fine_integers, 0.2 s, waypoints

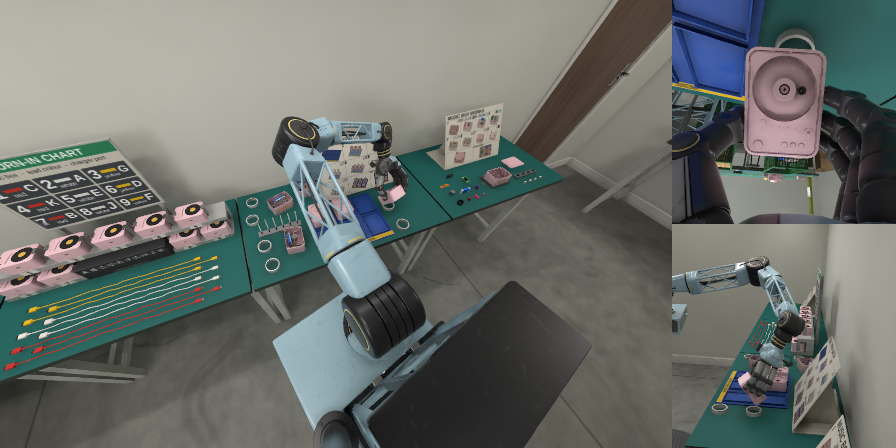R 486 -506 926, -51 -3 -86, 7 -100 -1, 76, tips 0 -52 176, 30 48 178, 0 48 178, -30 48 178. Camera 1 161 1698, 49 -34 -80, -57 -82 0
48639,-50635,92590,30180,1028,-8211,7634,0,-5159,17564,3035,4799,17826,0,4805,17821,-3034,4810,17804

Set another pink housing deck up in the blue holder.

49777,-48992,92590,30949,261,-5739,6108,0,-3004,17264,3034,3405,17612,0,3461,17656,-3034,3461,17687
